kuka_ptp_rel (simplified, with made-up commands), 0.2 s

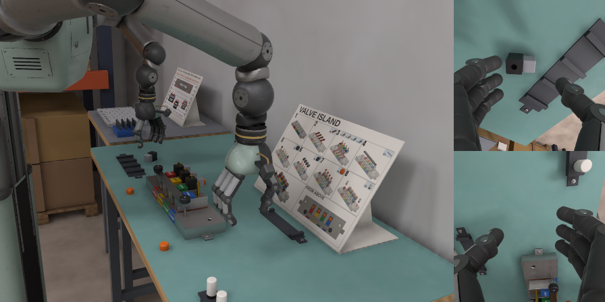R joints 106 53 -125 99 -67 7 -65, 520 -356 156, 0 0 -100, -95 -32 0, 64, tips 0 -41 145, 23 40 146, 0 40 147, -23 40 146. L joints 90 81 -125 139 -65 -25 -164, 261 340 81, -1 0 -100, -58 -81 1, 64, tips 0 41 145, 23 -40 146, 0 -40 147, -23 -40 146. Torso joints 868. Base. Camera 399 -1098 534, 10 94 -32, 100 -9 4

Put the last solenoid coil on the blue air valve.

R: PTP_REL {A1 0.05, A2 -0.02, A3 0.03, A4 0.03, A5 -0.07, A6 0.02, A7 0.05}
R: GRIP(64.3)
L: PTP_REL {A1 -3.29, A2 1.05, A3 1.39, A4 -1.06, A5 1.84, A6 -1.48, A7 -2.42}
L: GRIP(64.5)
